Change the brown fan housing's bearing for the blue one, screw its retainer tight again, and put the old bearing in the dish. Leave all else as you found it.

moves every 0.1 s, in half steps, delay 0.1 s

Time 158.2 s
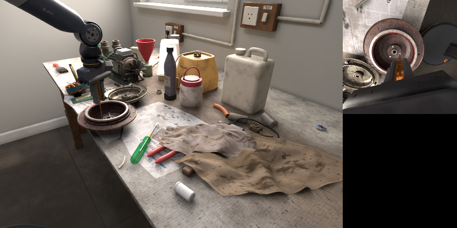C529 R437589431499600499469499405019e389473392

R500498500502396501500
R500500500502402501500
R500500500503438499500
hold
hold
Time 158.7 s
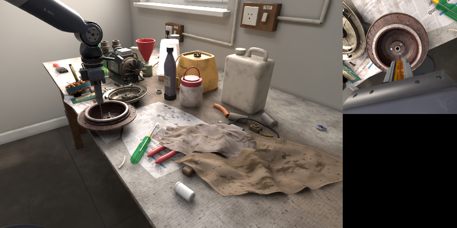C529 R437589431499600499544500410019e389473392

R500498500500500500500
hold
hold
R499494497503500499500
R499490497503508499500
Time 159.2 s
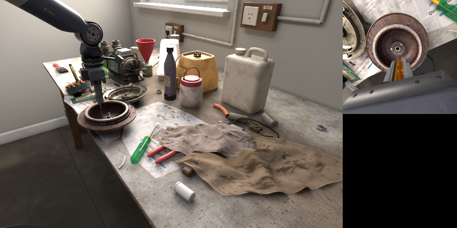C529 R437589431499600499544499410019e389474392

R499490497503550499500
R499496497500594500500
R499498497500614500500
R499498497500616500500
R499498497500618500500
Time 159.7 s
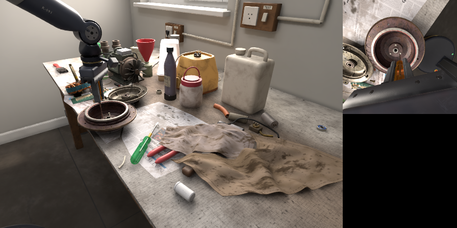C529 R437588431500600500475500403019e388473392

R499500497500618500500
R499500497499618502500
R496498498499620502500
R498498499500618500500
R499498497500616500500
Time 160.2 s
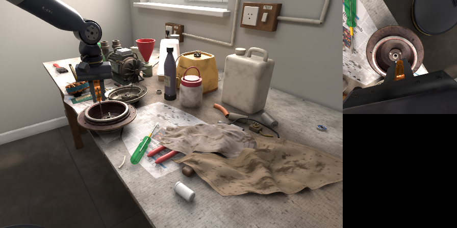C529 R437588431500600500400500491019e388473392

R497498496500618500500
R496498498500618500500
R498498499500618500500
R498498499500618500500
R498498499500618500500
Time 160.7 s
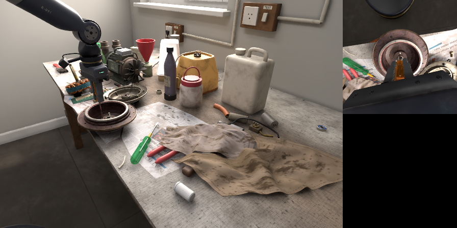C529 R437588431500600500449500586019e388472391

R498498499500618500500
R500498500500620500500
R500500500500618500500
R500500500500618500500
R500498500500618500500
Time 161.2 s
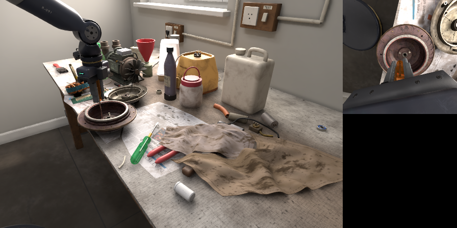C529 R437588431500600500555500584019e388473392

R498498499500618500500
R498498499500618500500
R499498497501620498500
R501498498501618498500
R501498498500618500500
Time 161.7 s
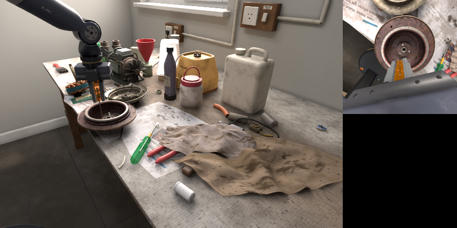C529 R437588431500600500599500486019e388472392

R501500498500608500500
R499504497500568500500
R498508499500518500500
R498506499500454500500
R498502499500404500500
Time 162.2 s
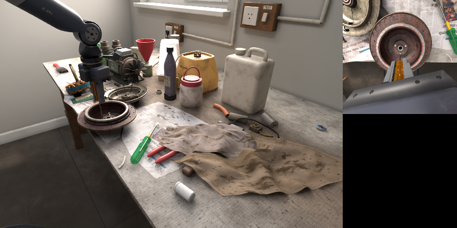C529 R437588431500600500587500451019e388473392

R498502499500384500500
R498502499502382501500
R499502497502378501500
R499502497503380499500
R498502499501380498500
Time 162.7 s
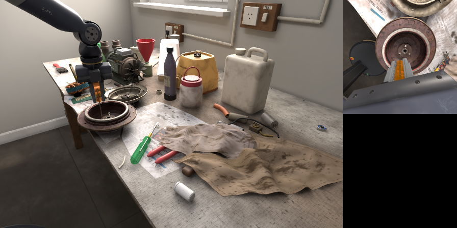C529 R437588431499600500589500546019e388473392

R498502499501378498500
R501502498500380500500
R501504498500380500500
R501504498500380500500
R501502498503378499500
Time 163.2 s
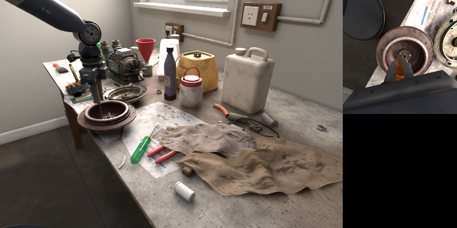C529 R437588431500600499487500599019e388473392

R501502498503378499500
R500502500501380498500
R500504500501378498500
R500504500500380500500
R500504500502380501500
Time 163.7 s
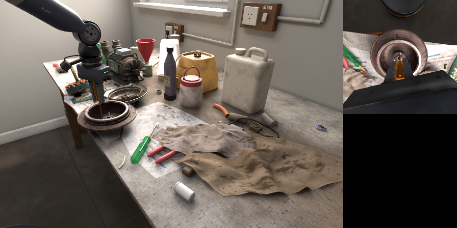C529 R437588431500600500409500541019e388473392

R500504500502380501500
R500504500502378501500
R499504502500378500500
R499504502503382499500
R497504501503380499500
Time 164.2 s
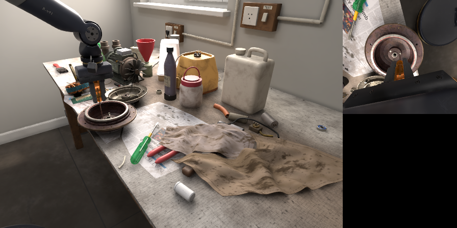C529 R437588431500600500431500428019e388473392

R498504499502378501500
R500504500500380500500
R498504499500380500500
R498504499500386500500
R498504499500428500500
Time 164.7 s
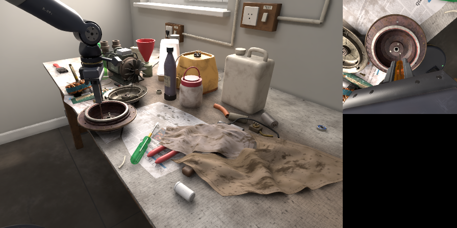C529 R437588431500600500534500406019e388473392

hold
hold
R498504499502498501500
hold
hold
